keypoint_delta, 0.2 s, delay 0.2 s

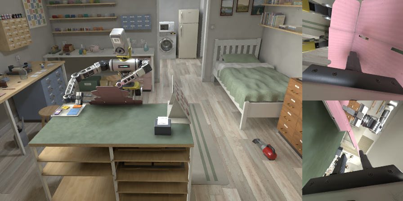R -565 773 1724, 100 1 -5, 3 -77 64, 40. L -312 894 1851, 0 100 0, -4 0 -100, 0. Base. Camera 1704, -1 42 91, 100 3 0

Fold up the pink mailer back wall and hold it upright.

R501507500499500500499500501 L500500500
